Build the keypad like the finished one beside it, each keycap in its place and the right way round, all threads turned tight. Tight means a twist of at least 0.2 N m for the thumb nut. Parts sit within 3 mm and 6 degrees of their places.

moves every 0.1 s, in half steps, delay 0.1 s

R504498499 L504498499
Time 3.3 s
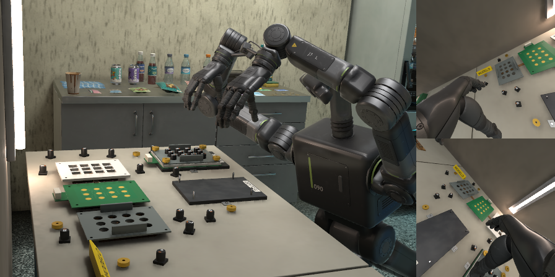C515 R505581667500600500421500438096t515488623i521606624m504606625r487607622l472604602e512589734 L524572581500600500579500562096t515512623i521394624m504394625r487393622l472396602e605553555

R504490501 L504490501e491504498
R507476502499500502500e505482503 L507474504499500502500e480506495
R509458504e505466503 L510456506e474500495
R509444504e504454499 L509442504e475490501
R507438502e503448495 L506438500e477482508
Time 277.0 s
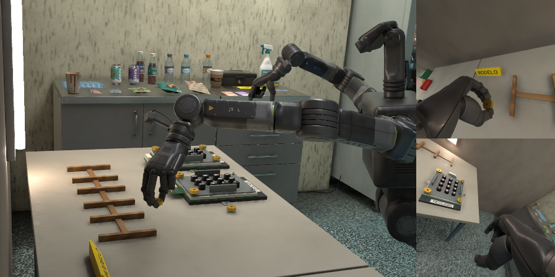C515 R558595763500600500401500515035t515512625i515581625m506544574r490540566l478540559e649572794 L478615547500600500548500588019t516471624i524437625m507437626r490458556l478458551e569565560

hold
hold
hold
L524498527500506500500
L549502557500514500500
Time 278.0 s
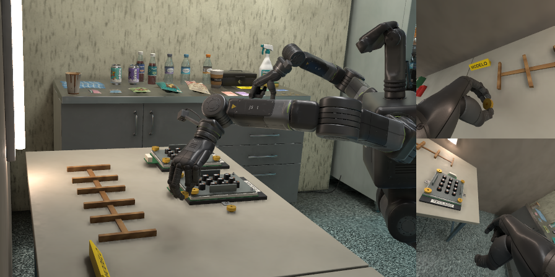C515 R558595763500600500401500515035t515512625i515581625m506544574r490540566l478540559e649572794 L497617571499600499565501576019t516471624i523437625m506437625r490457556l478458551e581561547

L595508619501530498500e509490495
L594508617501528498500e499492504
L595508619501528498500e492486515
L597508619499530498500e483482528
L595508619499530498500e475478538
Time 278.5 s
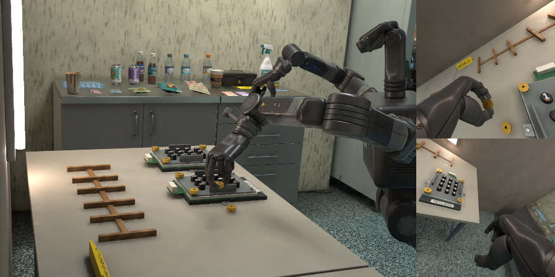C515 R558596763500600500401500515035t515512625i515581625m506544574r490540566l478540559e649573794 L520620601500600500582501558019t516471624i523437625m506437625r490457556l478458551e581558549

L595508619502532499500e470476550
L591514612502532499500
L569528585501522498500
L543544550501510498500
L518534522
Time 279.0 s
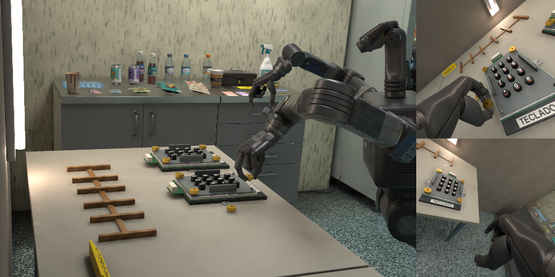C515 R558596763500600500401500515035t515512625i515581625m506544574r490540566l478540559e649572793 L540625627500600499593500538019t516471624i523437625m506437625r490457556l478458551e572555562

L507514504502502499500t499486496
hold
L501498498
hold
hold
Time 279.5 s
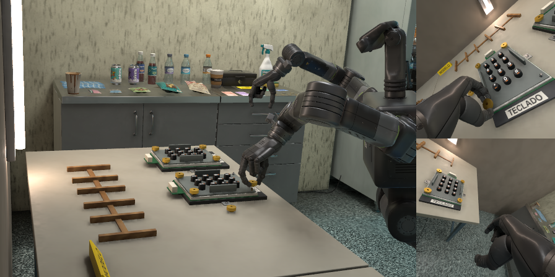C515 R558595763500600500401500515035t515512625i515581625m506544574r490540566l478540559e649572793 L542628628500600500593500537019t515471624i523437625m506437625r490457556l478458551e572556562

hold
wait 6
L501498496
hold
hold
hold
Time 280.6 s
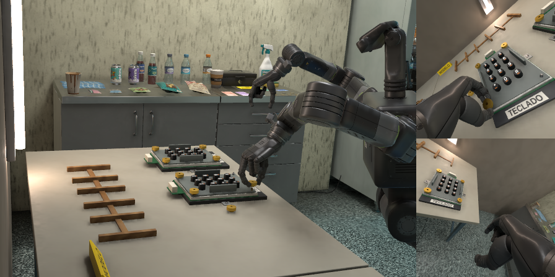C515 R558596763500600500401500515035t515512625i515581625m506544574r490540566l478540559e649572793 L541628628500600500593500537019t515471624i523437625m506437625r490457556l478458551e572556562

L501500498
L501504496
L501506496
L501508498
L501506498
L501506498498504501500
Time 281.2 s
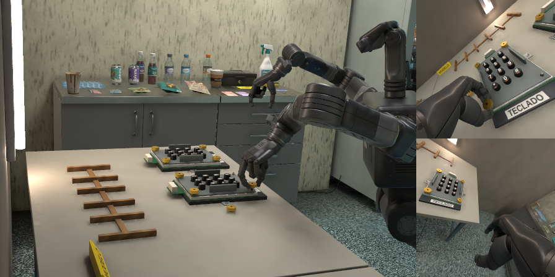C515 R558596763500600500401500515035t515512625i515581625m506544574r490540566l478540559e649572793 L541630628500600500593500537019t515471624i523437625m506437625r490457556l478458551e571557562

L501502498498522501500e510500483
L501500498500546500500
L503498495502566499500
L503498495500580500500e549518429
L503498495500590500500
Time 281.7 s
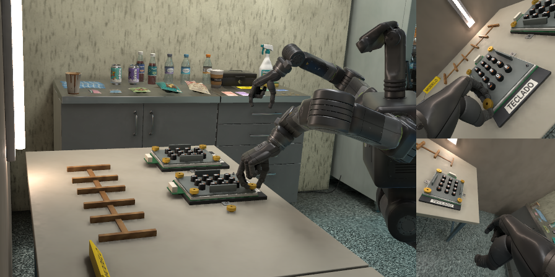C515 R558595763500600500401500515035t515512625i515581625m506544574r490540566l478540559e649572793 L541631628500600499600500497019t516471624i524437625m506437625r490457556l478458551e578560552

L501498496501588502500
L501494496502560501500
L501490498
L501490498500506500500
hold
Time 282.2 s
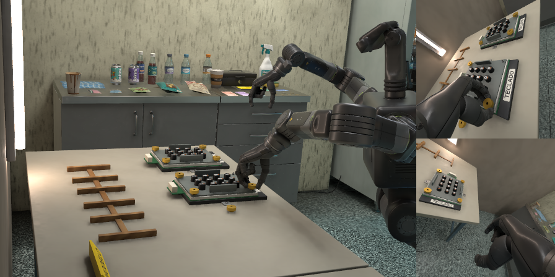C515 R558596763500600500401500515035t515512625i515581625m506544574r490540566l478540559e649572794 L541630628500600499590500456019t516470624i524436625m506437625r490457556l478458551e585563543

hold
hold
L499494498502514501500t499493498i500503499m500504498
L499496498502528501500t500501500i500501500m500501500e514500490
L499496498502536501500i500499500m500499500
L499498498500536500500
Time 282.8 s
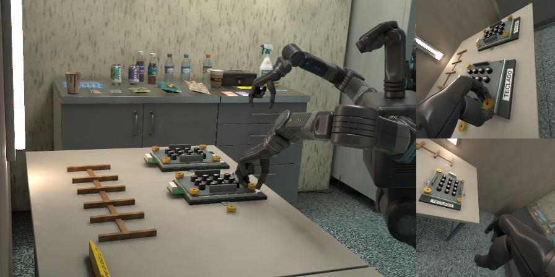C515 R558595763500600500401500515035t515512625i515581625m506544574r490540566l478540559e649573793 L541630628500600500584500445021t517472624i524435625m506436626r490457556l478458551e587564541

L499500498499536498500
L504500501500536500500i500501500m500501500
L524500512500524500500t499498500
L541502522
L533502528
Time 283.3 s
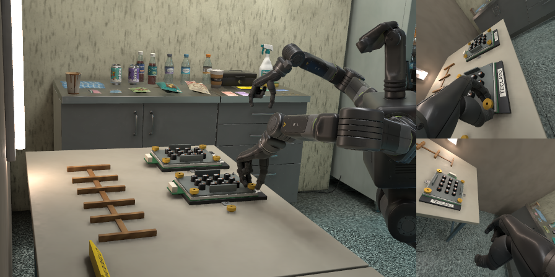C515 R558595763500600500401500515035t515512625i515581625m506544574r490540566l478540559e649573793 L543630629500600500567500425022t516471624i524435625m506433627r490457556l478458551e588564540

L501500518i500501500
L454498482m500501499r500501502l500501501
L429498445r500503503l500502504e516508483
L452500438t499500500i500499500m500499500r500503504l500501503e528508474
L491500459t494494499i500499500r500502503
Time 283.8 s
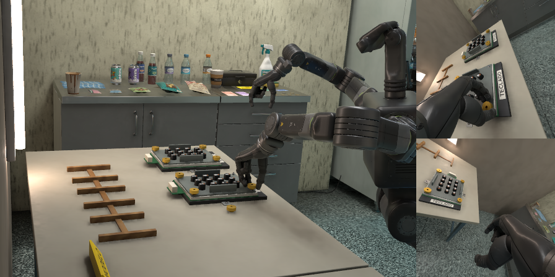C515 R559595763500600500401500515035t515512625i515581625m506544574r490540566l478540559e649572794 L537630626500600500567500425023t518475625i524436625m506437625r490459558l478460553e589565539

L545502513t498498499l501500502
L573496555r500500502
L557498563r500500502l501502503
L514500538i500504499r500500502l501502503
L458498484m500503499r500500502
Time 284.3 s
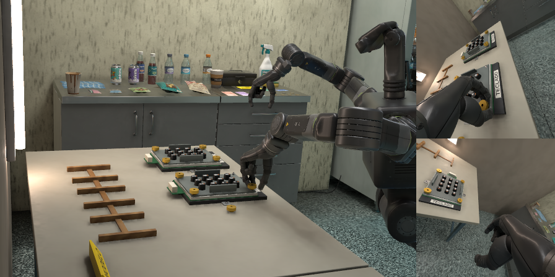C515 R558596763500600500401500515035t515512625i515581625m506544574r490540566l478540559e649573794 L546631632500600500567500425021t515471624i524435625m506434626r490460562l479461556e586564542

L431498444r500500502l500500502
L452500437r500500502e526514474
L491500459m500498500e525508479
L545500515t499498500m500499500r500499501l500500501e507494496
L573498555r500499501e486484516
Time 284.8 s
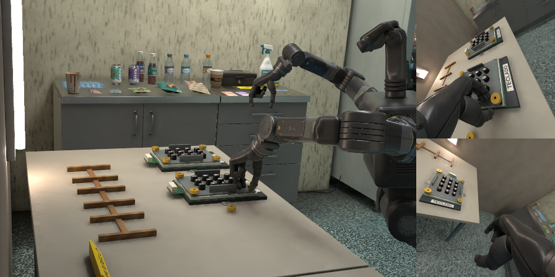C515 R558596763500600500401500515035t515512625i515581625m506544574r490540566l478540559e649573793 L538631623500600500567500426021t515471624i524435625m506435625r490460565l479461559e590566538

L557498563
L514500538
L459498486m500503499
L431498444
L452500437
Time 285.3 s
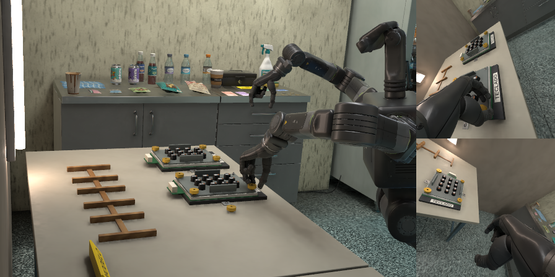C515 R558595763500600500401500515035t515512625i515581625m506544574r490540566l478540559e649573794 L541631630500600500567499425023t520474625i524435625m506435625r490460566l479461559e587564540

L488498458t494495499
L545502513t499498500m500499501e508514490
L573498555
L557500563
L514498538
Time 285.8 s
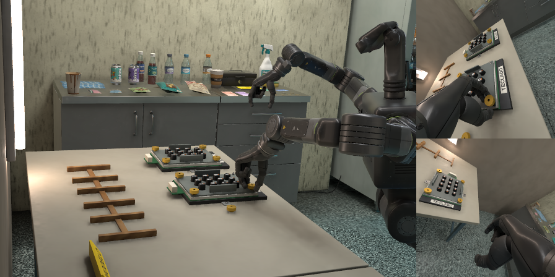C515 R558596763500600500401500515035t515512625i515581625m506544574r490540566l478540559e649573793 L544631630500600500567500426024t515471625i524434625m506431627r490460566l479461560e587566540

L459496486m500503499
L431498444
L452500437
L489500459t494495498m500498500
L545502515
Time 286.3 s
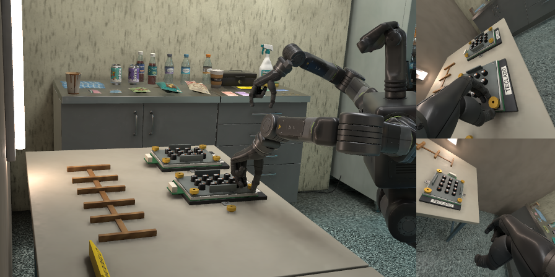C515 R558595763500600500401500515035t515512625i515581625m506544574r490540566l478540559e649573794 L537631624500600500567500426021t515472625i524435625m506436625r490460566l479461560e590569537

L573498555t500500499e485484514
L557498563t501500500e471476529
L514498538
L458500484m500503499
L429498445m500501500
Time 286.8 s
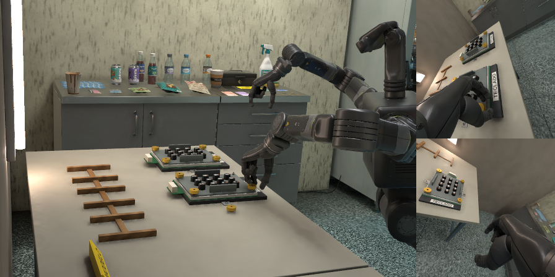C515 R558596763500600500401500515035t515512625i515581625m506544574r490540566l478540559e649573794 L544631633500600499567500425021t515471624i524435625m506435625r490460566l479461560e586566541

L452500437
L488498458t494495499
L545502513t498498500
L573498555e487484512
L557498563e471476529
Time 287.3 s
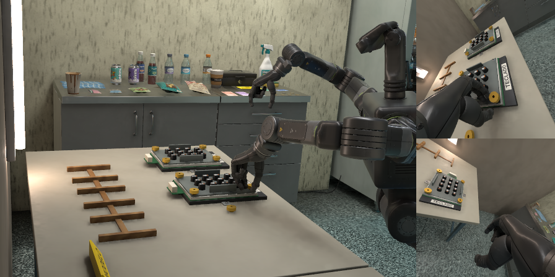C515 R558595763500600500401500515035t515512625i515581625m506544574r490540566l478540559e649573793 L541631626500600500567500426024t515471624i524430626m506436625r490460566l479461560e589568538

L517498539
L459498486m500503499
L429500445
L449500435
L491500459
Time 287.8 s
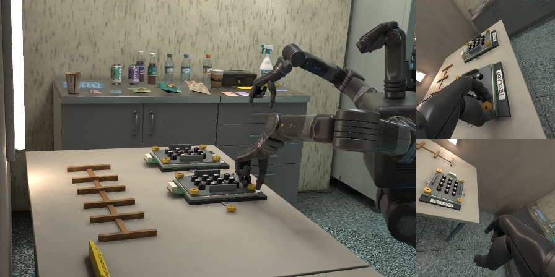C515 R559595763500600500401500515035t515512625i515581625m506544574r490540566l478540559e649573794 L537631626500600500567500426023t517475625i524435625m506438624r490460566l479461560e589568538

L545502515m500498501
L573498555e485486514
L557498563e471476529
L514498538
L459498486m500503499
